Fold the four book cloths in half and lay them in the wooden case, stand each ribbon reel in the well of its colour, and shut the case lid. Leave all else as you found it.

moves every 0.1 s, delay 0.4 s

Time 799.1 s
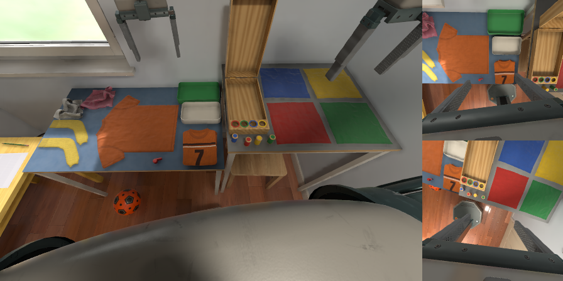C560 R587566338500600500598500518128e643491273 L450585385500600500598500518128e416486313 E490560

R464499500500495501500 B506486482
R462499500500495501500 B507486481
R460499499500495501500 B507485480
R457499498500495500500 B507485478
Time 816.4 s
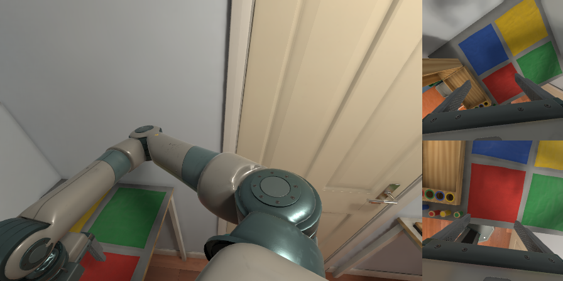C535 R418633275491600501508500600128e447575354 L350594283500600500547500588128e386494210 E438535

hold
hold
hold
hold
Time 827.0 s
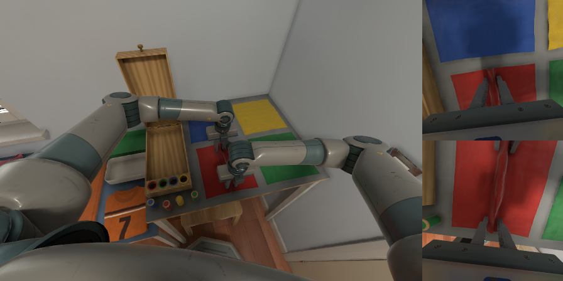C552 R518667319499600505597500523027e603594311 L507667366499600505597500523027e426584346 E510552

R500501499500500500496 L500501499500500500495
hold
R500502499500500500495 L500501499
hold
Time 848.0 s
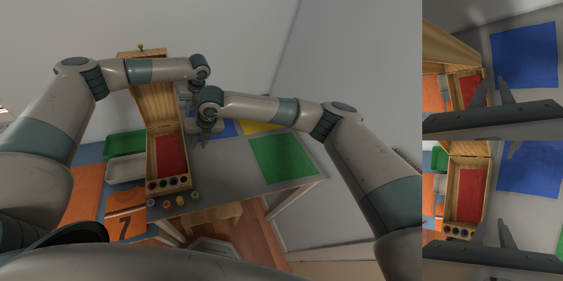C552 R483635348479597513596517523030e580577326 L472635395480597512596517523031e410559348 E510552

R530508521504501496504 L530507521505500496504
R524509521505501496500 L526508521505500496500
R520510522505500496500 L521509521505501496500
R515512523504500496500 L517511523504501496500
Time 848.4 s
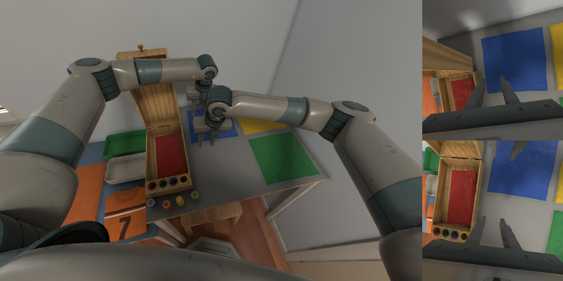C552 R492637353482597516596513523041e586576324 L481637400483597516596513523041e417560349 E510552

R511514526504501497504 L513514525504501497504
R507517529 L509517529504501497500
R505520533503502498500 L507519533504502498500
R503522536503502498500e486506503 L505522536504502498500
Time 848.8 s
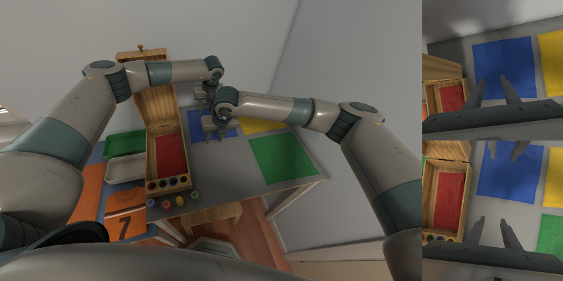C552 R499640360487597521597508523045e590575323 L489640407487597521597508523045e424562350 E510552

R501524538503501498504 L503524537503502498504
R501525539504501498500 L502526537503501498500
R500525538504501498500 L500525536503501498500
R499525533504501498500 L500525533504501498500
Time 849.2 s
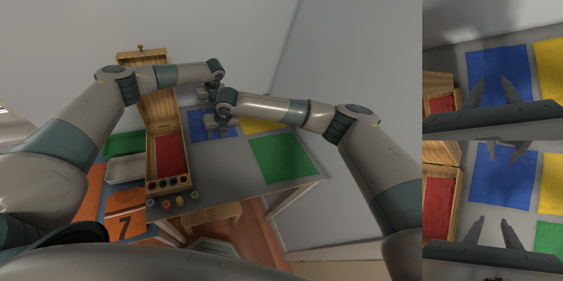C552 R502645369489597524597505522049e589577323 L492645416490597524597505522049e429565351 E510552

R499525529503502498503 L500523529504502498503
R498522523503501499500 L499521522
R499520517503501499500 L499520516503501499500
R498517511 L499517511
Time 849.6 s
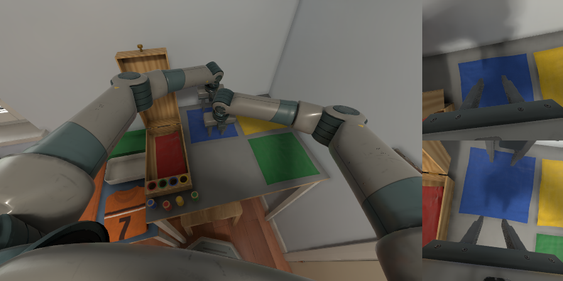C552 R502653382492596527598502521053e583579324 L493654428492596526598502521053e438570350 E510552

R499516507 L498515507
R499513505 L499513503
R499511502 L499511501
R500508501 L499508500
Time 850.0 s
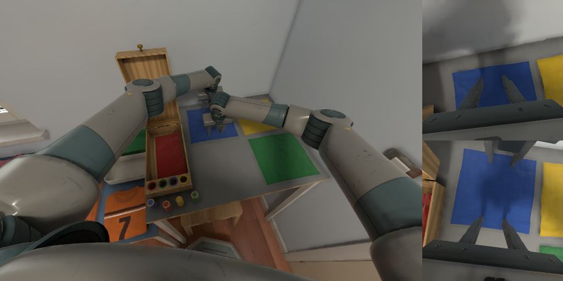C552 R501661389494595529598500520056e577583324 L492661436494595529598500519056e446574349 E510552

R500506499 L500505498
hold
hold
hold
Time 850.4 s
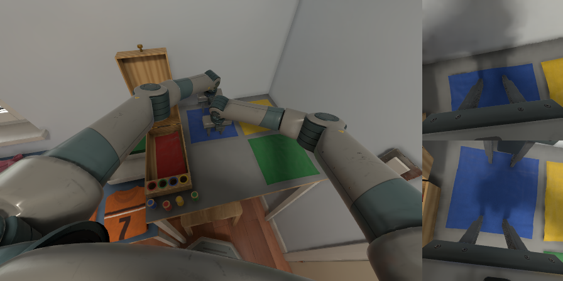C552 R501665391494595530598500520056e574586324 L492666438494595530598500519056e452578347 E510552

R501501499500500500492 L499501497500500500492
hold
hold
hold
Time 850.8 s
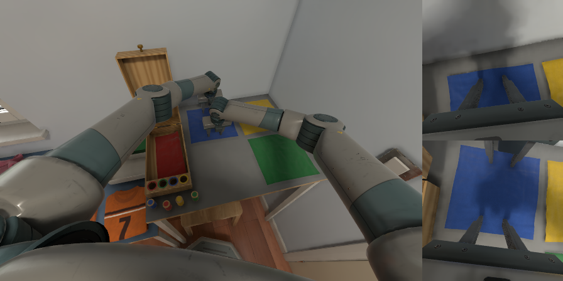C552 R501666391494595531598500520056e574586324 L492666438494595530598500519056e452578347 E510552

R501501499500500500495 L499501497500500500495
hold
hold
hold
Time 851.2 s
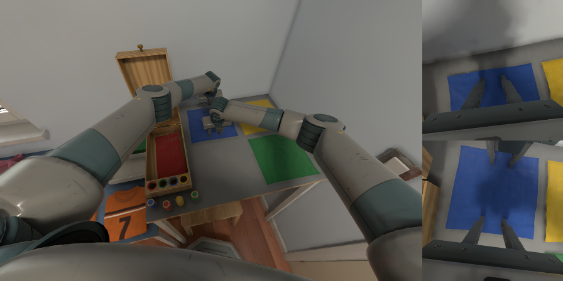C552 R501666392494595531598500520049e574586324 L492666438494595531598500519048e452578347 E510552

R501501499499500500493 L499501497500500500494
hold
hold
hold
hold
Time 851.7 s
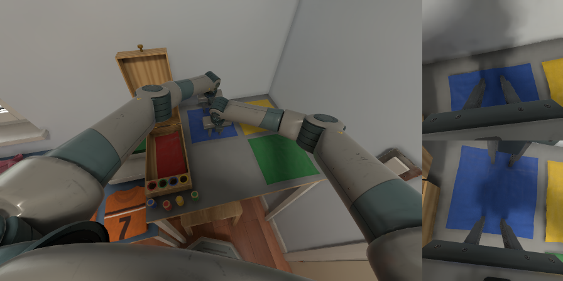C552 R501666392494595531598500520044e574586324 L492666438494595531598500519044e452578348 E510552

R500501499500501500495 L500501498499500500494
hold
hold
R500501499500500500500
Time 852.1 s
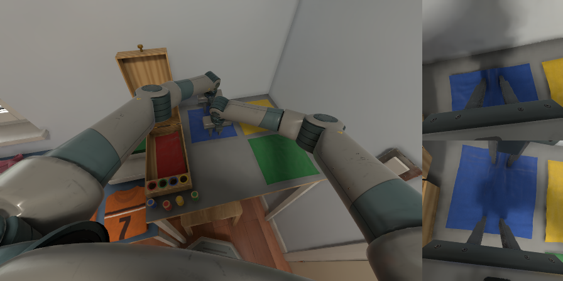C552 R501666392494595530598500520037e574586324 L492666438494595531598500519038e452578348 E510552

hold
hold
R500501498500500500494 L499501497501500500494
hold
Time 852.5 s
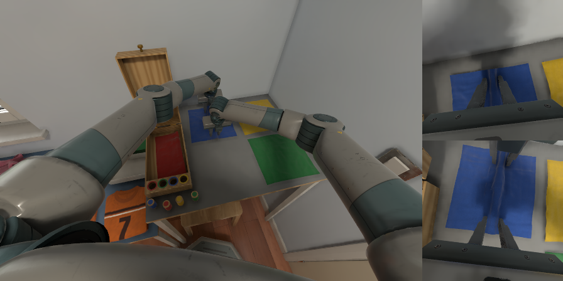C552 R501666392494595530598500519033e574586324 L492666438494595530598500519032e453578347 E510552

L499501497500500500490
L499501497500500500500
L499501497500500500509
hold
R500501499500500500494 L499501497500500500493
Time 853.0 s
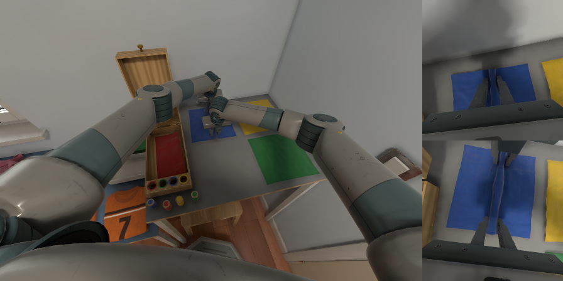C552 R501666392494595530598500519027e574586324 L492666438494595530598500519027e452578347 E510552

hold
R500501499500500500490
hold
R501501499500500500504 L499501497500500500494
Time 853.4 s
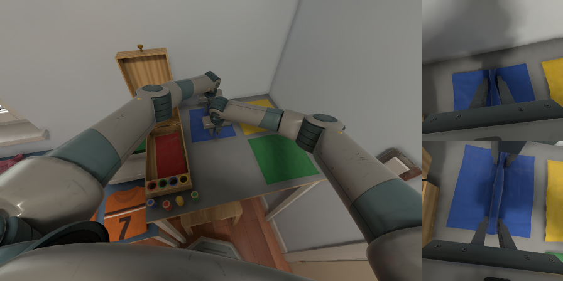C552 R501666391494595530598500519027e574586324 L492666438494595531598500519028e452578347 E510552

hold
R501501499500500500493 L499501497500500500495
hold
hold
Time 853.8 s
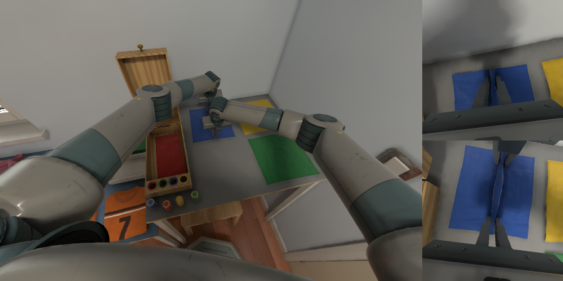C552 R501666392494595530598500519013e574586324 L492666438495595530598500519021e452578347 E510552

hold
R501501499500500500495 L499501498500500500496
hold
R501501499500500500495 L498501497500500500495
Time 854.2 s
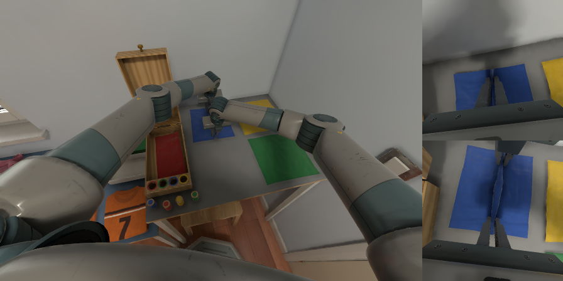C552 R501666392494595530598500519011e574586324 L492666438495595531598500519011e452578348 E510552

R501501499500500500495
R501501499500500500495 L497502498
hold
hold
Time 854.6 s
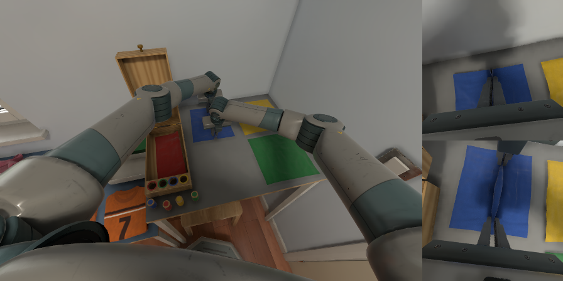C552 R501666392494595531598500519010e574586324 L492666438495595531598499519005e452578348 E510552

hold
hold
hold
R501495498e498494503 L498496498
R501489498 L498490498
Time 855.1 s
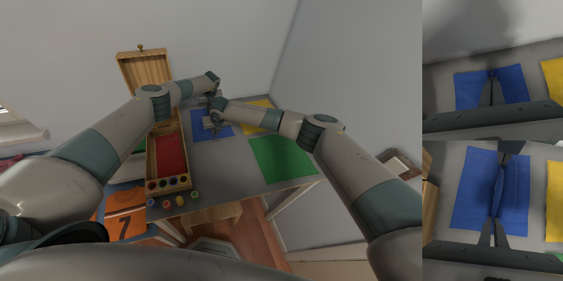C552 R501666392494595531598500519009e574586324 L493666438495595531598499519003e451578348 E510552

R501482499 L498482498
R500477498 L498477498
R499472498 L499471497
R500470497 L499469496
R500468497 L500467496
R500467497 L501466496
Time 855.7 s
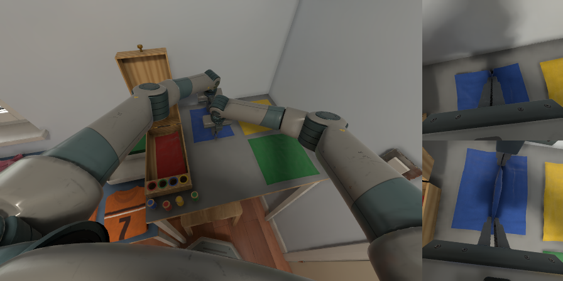C552 R501663391494595531598500519009e575584324 L492664438495595531598499519002e450577347 E510552

R501465498 L500465497
R501465496499500500500 L500464496
R502463494e503479505 L500462494
R502461492e506477504 L501461490500499500500
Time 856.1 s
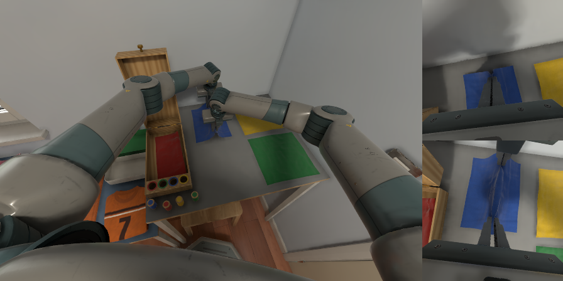C552 R501654391494595531598500519009e577580325 L492654437495595531598499519002e446572349 E510552

R502461487 L501460486
R502461482500499500500 L501461481
R503464477 L501463477
R503467475 L501468474499499500500
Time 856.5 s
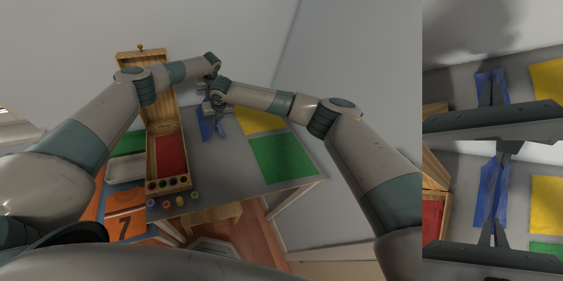C552 R501642390494595530598500519009e579573327 L492642436495595531598499519002e440564351 E510552

R504474474500499500500 L501473473
R503478473 L501479471
R503483471499498500500 L500482471500499500500
R502485470 L499485469
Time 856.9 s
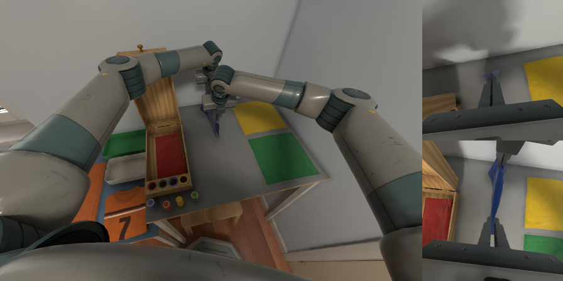C552 R502631384493595530598500520009e583567327 L493631430495595531598499520002e433558352 E510552

R501488469 L498488468500498500500
R500489468e506493499 L498490468
R500492469500499499500e506494499 L498492469
R500493470 L499493470
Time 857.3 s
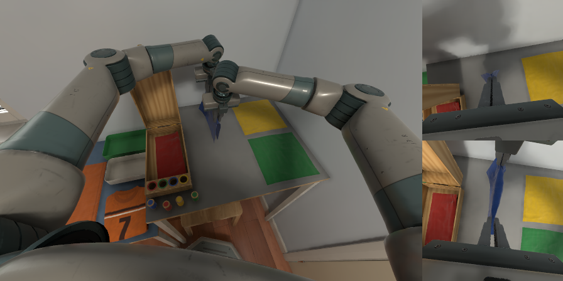C552 R503625377493595530598500521009e586565326 L493625423494595531598499521002e429555351 E510552

R500496472 L499495472499499500500
R500497475 L499497476
R500498482 L499498482
hold
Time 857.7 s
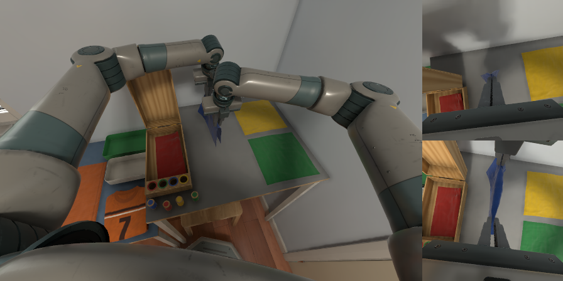C552 R503622368493595530598500522009e589563326 L492622414494595531598499522002e423553351 E510552

L500499495
hold
hold
hold
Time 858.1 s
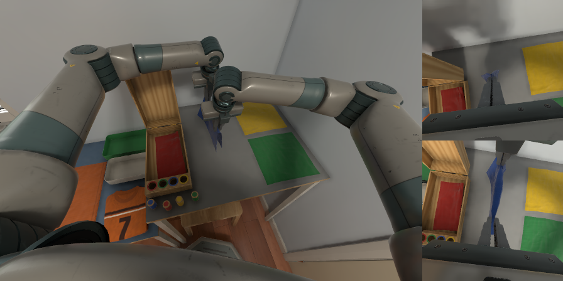C552 R502621361493595530597500523009e590562326 L492621407494595530597499523002e419552350 E510552

hold
hold
hold
hold
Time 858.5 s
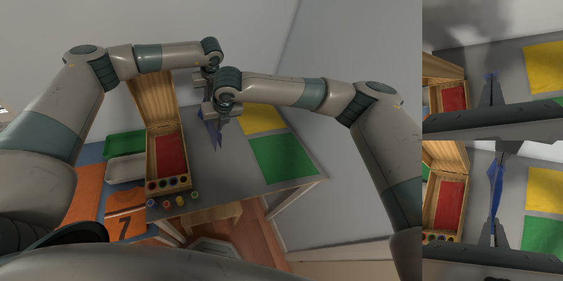C552 R503621361493595530597500523009e590562326 L492621406494595530597499523002e419552350 E510552

hold
hold
hold
R497499494500499501500 L496498495500500501500
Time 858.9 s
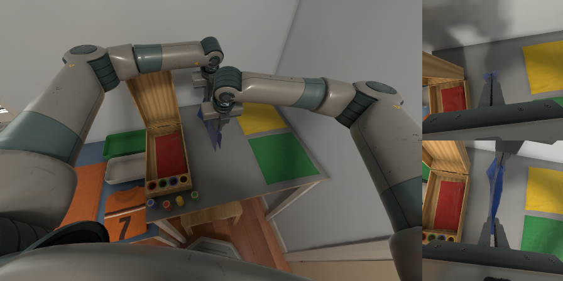C552 R503621361493595530597500523009e590562326 L492621406494595530597499523002e419552350 E510552

R493499490500499502500 L492498490500500502500
R488498486500500503500 L488498486500500503500
R485498483499500503500 L485498483
R482497482499500503500 L483498482499500503500
R481498481499500503500 L481498481499499503500
R479498480499500504500 L479498480499499504500
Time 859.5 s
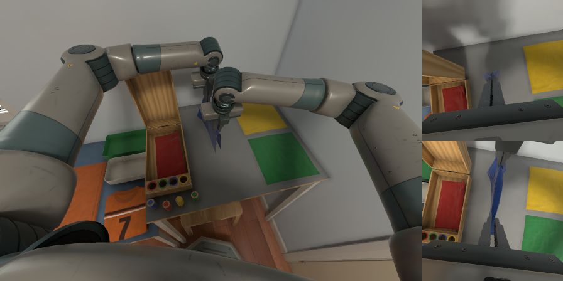C552 R501621359492595530597501523009e590562325 L490621405493595530597500523002e418552350 E510552

R477499480499500504500 L477498480499500505500
R475499480499500505500 L474498480499500505500
R472499481499500505500 L473498481499500505500
R470498483499500505500 L470498483498500505500
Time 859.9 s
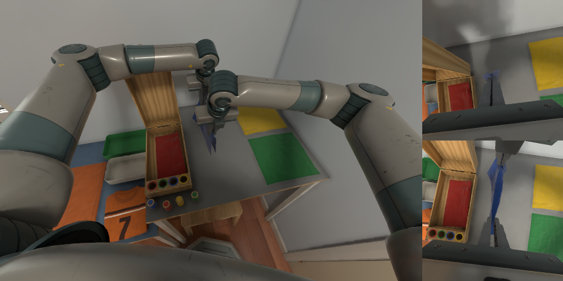C552 R496621354489595529597504523009e588564326 L485621400490595529597503523002e414551349 E510552

R468498484499500505500 L468499485498500506500
R466499485499500506500 L465499486498500506500
R464500486499500507500e478507503 L464500486499500507500
R463500486498500507500e477509502 L463500486499500507500
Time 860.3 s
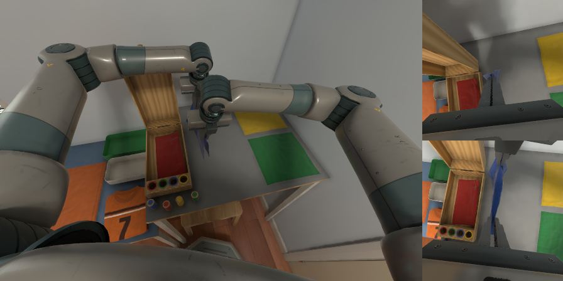C552 R488621349485595528597509523009e583566327 L477621394485595529597508523002e408551348 E510552

R463500486498499507500e476508502 L463500486498499507500
R463500486498500507500 L462500487498499507500
R463501487499500507500 L463501487498499507500
R463501488499500507500 L463501488499500507500
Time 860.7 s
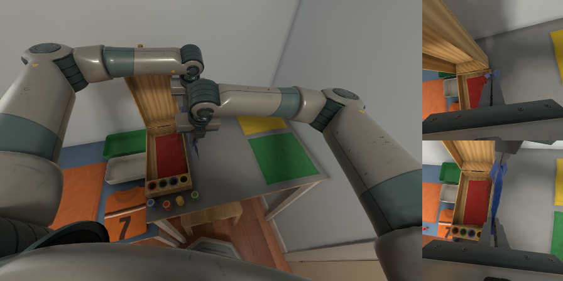C552 R477621344479594527596515522009e576569328 L467621390479594527596515522002e401550345 E510552

R464502488499500507500 L464502489499500506500
R465503489499500506500 L465503489499500506500
R466504490499500506500 L466504490498500506500
R467507490499500505500 L468507491499500506500
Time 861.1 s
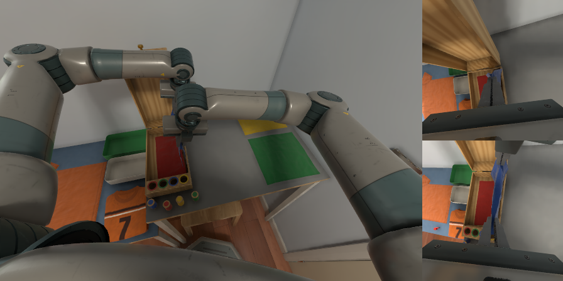C552 R466621341472593525595522522009e569571329 L455621387473593525595522523002e394549343 E510552

R470509491499500505500 L470509492499500505500
R474511492499500505500 L474512492499500505500
R479513493499500505500 L478513493499500505500
R484515494 L484515494499500504500
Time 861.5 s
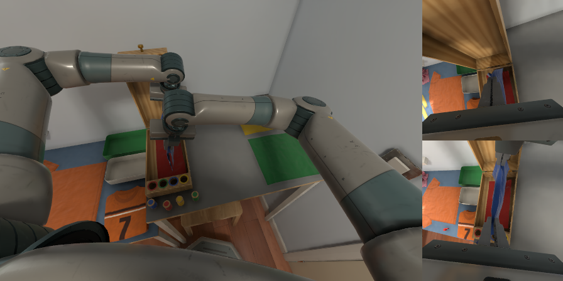C552 R454623338466591523593529522009e561575329 L444623384467591524593528522002e388549339 E510552

R489516496500500503500 L488516496
R492518496 L492517497500500502500
R494517497 L494516497500500502500
R497512497500499501500 L497511498
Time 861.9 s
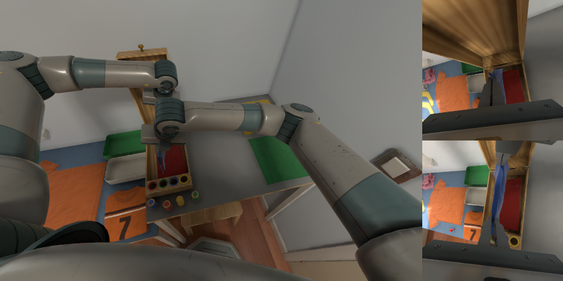C552 R446626336462590522592534521009e556580328 L435627382463590523592533521002e383550337 E510552

R499506498 L499506498
hold
hold
hold
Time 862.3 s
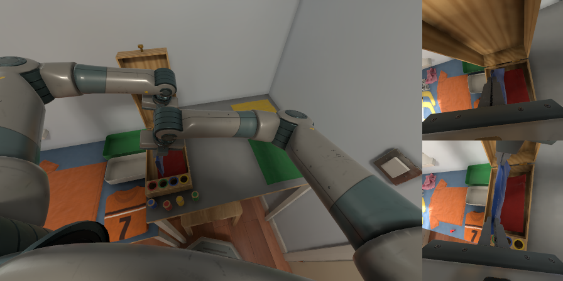C552 R443632335460589522591535521009e554584326 L432632381460589522591535521002e382553336 E510552

hold
hold
hold
hold
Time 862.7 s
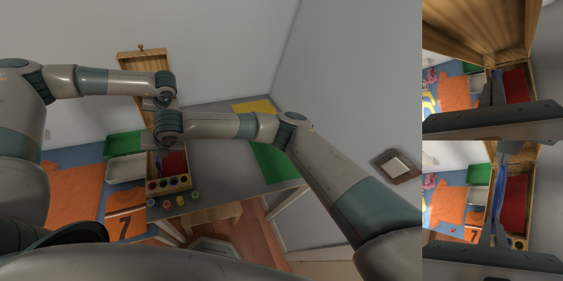C552 R443633335459589522591536522009e554586326 L432633381460589522591536521002e382554336 E510552

hold
hold
R493499497500501501500e494498500 L493499497500500501500
R485499495500501502500 L485499495500500502500
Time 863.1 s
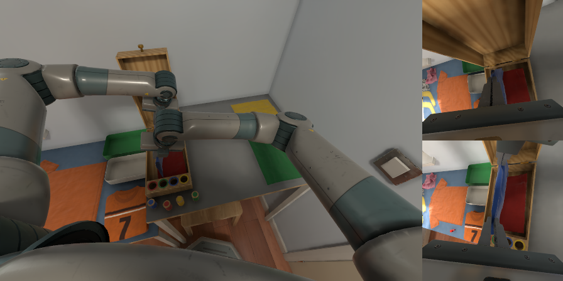C552 R443633335460589522591536522009e554586326 L432633381460589522591536521002e382554336 E510552

R479499493499500503500 L478499493499500503500
R477500492499500503500 L477499493499500504500
R480500493499500503500 L480500494
R483500494500500504500 L484500495499500504500
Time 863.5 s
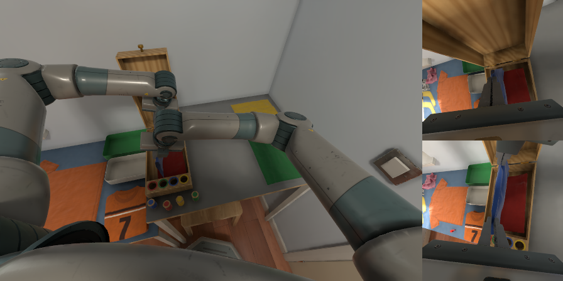C552 R442633335459589522591536522009e553586325 L431634381460589522591536521002e382554336 E510552

R487501495 L487501495
R489502496500500503500 L489502496
R492504497 L492504496500500502500
R495505497 L494505497
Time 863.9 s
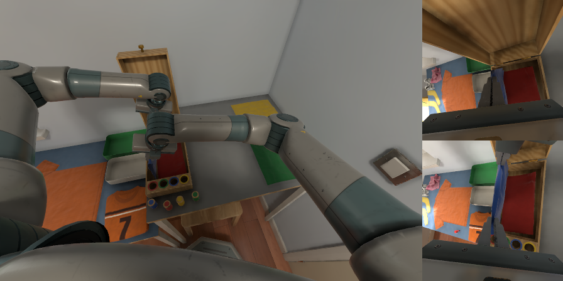C552 R435634333457588521590539521009e549587325 L424634379457588521590539521002e378554333 E510552

R500506498 L500506498
R505507499500500501500 L505507500
R510509501 L511509501
R514510501 L514510502
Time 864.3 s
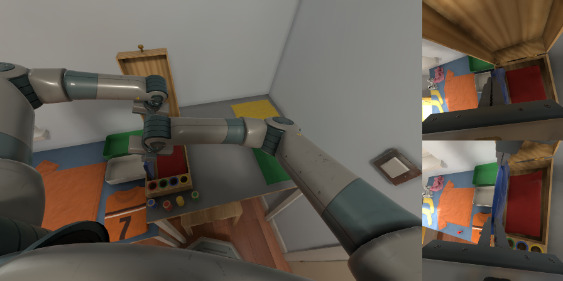C552 R431635332454586521588542521009e546589324 L421635378455587521589541521002e376554332 E510552

R516511502 L516511502
R517512502 L516511502
R517512502500500499500 L517512502
R519513503 L518513503501500499500
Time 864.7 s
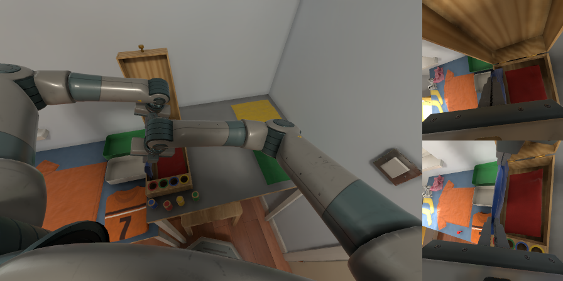C552 R433638332454586521588542521009e547591323 L422638379454587521589542521002e377555333 E510552

R520514503e517503499 L520514503
R521515503500500499500 L521514504
R521515503 L522514504500500499500
R520514503500500498500 L521514503500500499500
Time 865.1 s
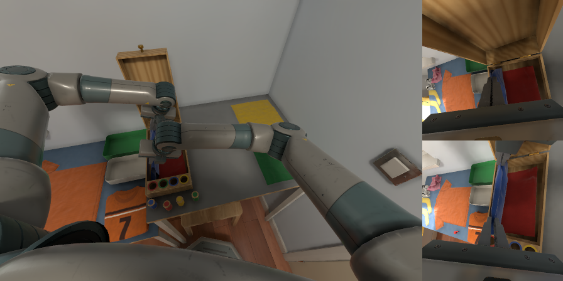C552 R437641334454586521588542521009e552593322 L427642380454586521589542521002e381558335 E510552

R520515503 L520514503500500498500
R519514503501500498500 L519514503501500498500
R519515503501500498500 L519514503501500498500
R519514503501500498500 L519514503501500498500
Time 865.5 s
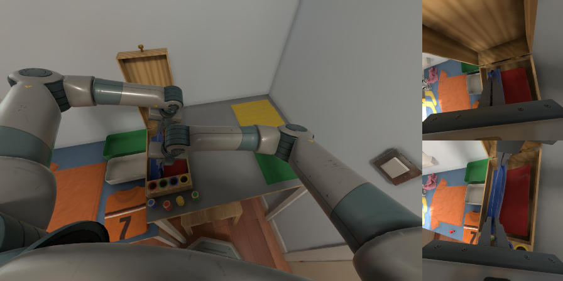C552 R443646335455587521589541521009e558595322 L433647381455587521589541521002e387561338 E510552

R519514502500500498500 L518514502501500498500
R518513502500500498500 L518513502
R517513502500500498500 L516512502501501498500
R515512502501500498500 L516511502501501498500
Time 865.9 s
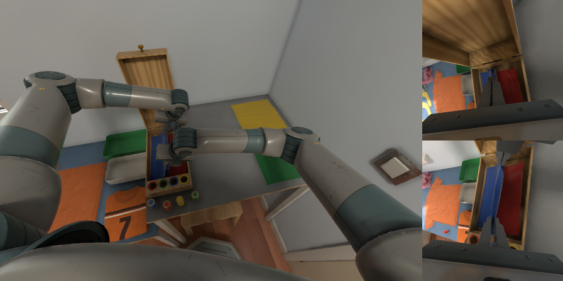C552 R449651336457587522590539521009e563596321 L439651382457588521590539521002e392564340 E510552

R515512502501500498500 L515511502501500498500
R514511502501500498500 L514511502501500498500
R514511502501500498500 L514511502501500498500
R513510502 L513510502
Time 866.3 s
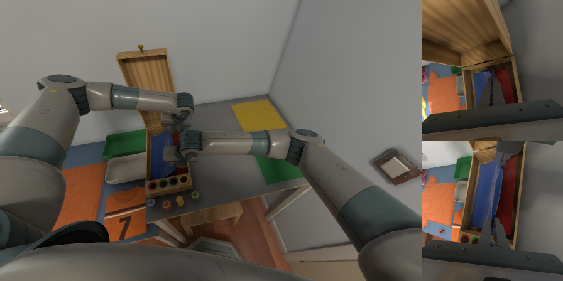C552 R454656338458588522590537521009e566598320 L444656384459588522590537521002e396567342 E510552

R510507501500500498500 L509506501500500498500
L505503500500500499500
hold
hold
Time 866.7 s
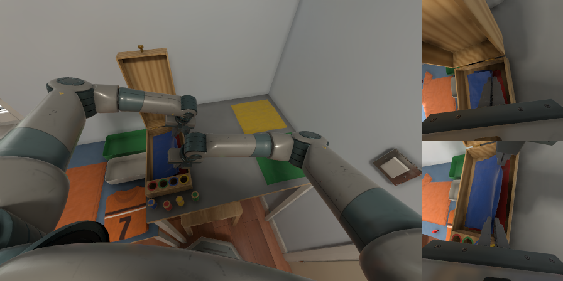C552 R459660339461589523591535521009e570600319 L448660385461589523591535521002e400570343 E510552

hold
hold
R501499499500500501512 L502499499500500500519
hold
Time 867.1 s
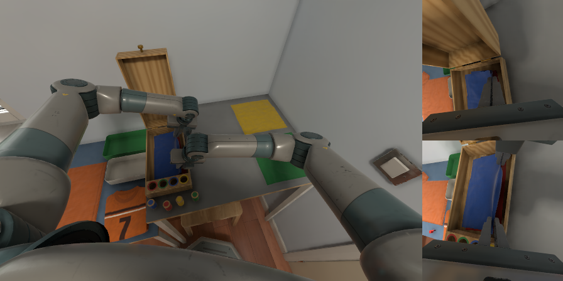C552 R460661339462590522592534521009e571600318 L449661385462590523592534521002e400571343 E510552

hold
hold
hold
R501498498 L501498498
